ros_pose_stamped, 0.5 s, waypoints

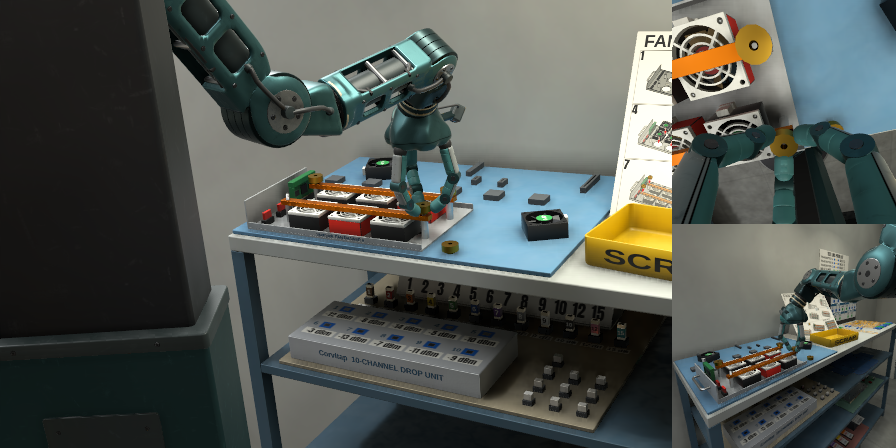R 431 -313 950, -1 1 -100, -95 -31 1, 20, tips 0 -18 153, 16 9 152, -16 9 152. Base. Camera -955 -338 1444, 93 11 -35, 8 -99 -11
pose: {position: {x: 0.4310, y: -0.3129, z: 0.9498}, orientation: {x: 0.808, y: -0.589, z: -0.007, w: 0.001}}
gripper: {position: 0.0197}
thumb: {thumb_x: 0.0000, thumb_y: -0.0178, thumb_z: 0.1526}
index: {index_x: 0.0162, index_y: 0.0094, index_z: 0.1520}
middle: {middle_x: -0.0156, middle_y: 0.0090, middle_z: 0.1522}
base: {forward: 0.0000, left: 0.0000, turn_left: 0.000}

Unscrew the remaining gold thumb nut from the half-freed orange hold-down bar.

pose: {position: {x: 0.4320, y: -0.3136, z: 0.9505}, orientation: {x: 0.999, y: -0.033, z: -0.002, w: -0.001}}
gripper: {position: 0.0045}
thumb: {thumb_x: 0.0000, thumb_y: -0.0038, thumb_z: 0.1456}
index: {index_x: 0.0014, index_y: 0.0015, index_z: 0.1442}
middle: {middle_x: 0.0004, middle_y: 0.0000, middle_z: 0.1432}
